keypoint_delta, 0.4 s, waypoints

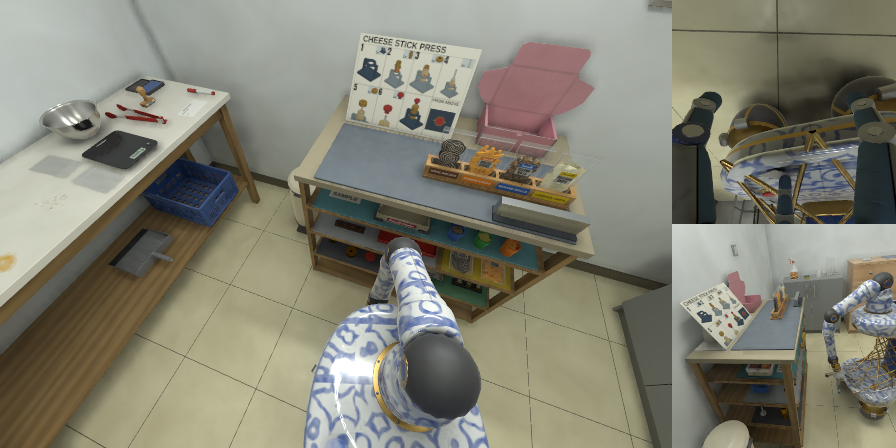R 132 1182 250, -10 95 -31, 67 -17 -72, 142, tips 0 -82 147, 71 41 147, -69 42 146. Base. Camera 1437, 0 82 58, 100 0 0

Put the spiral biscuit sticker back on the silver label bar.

R499490503t500500500i500500500m500500500 B500500500
